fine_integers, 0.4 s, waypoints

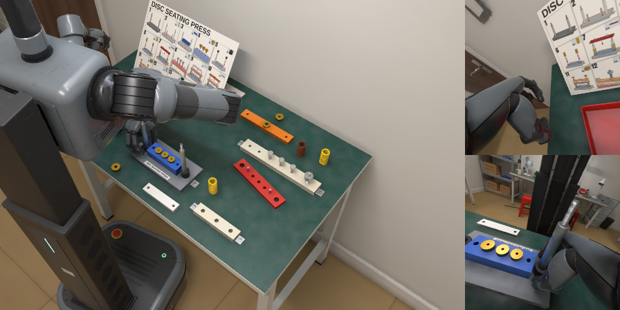R 264 -60 39, -13 -32 -94, -93 36 1, 42, tips 16 18 124, 26 76 125, 6 77 125, -13 40 66. L 490 259 144, 0 0 -100, -97 -26 0, 19, tips 17 -22 108, 26 -70 109, 6 -44 75, -13 -40 67. Base. Camera -485 -733 1222, 56 26 -79, 43 -90 0
26402,-5994,3856,16046,-23365,2752,4209,1642,1790,12389,2612,7551,12525,560,7746,12484,-1308,3988,6648,48981,25911,14443,24880,-19161,38,1870,1704,-2180,10791,2610,-7031,10907,560,-4371,7506,-1308,-4003,6676,0,0,0

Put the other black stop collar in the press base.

26389,-6044,6980,16040,-23371,2784,4076,1650,1764,12389,2637,7556,12523,560,7466,12483,-1321,3987,6659,48994,25888,14437,24886,-19161,16,1872,1704,-2188,10790,2635,-7034,10903,560,-4372,7517,-1327,-4005,6617,-1,-1,-2
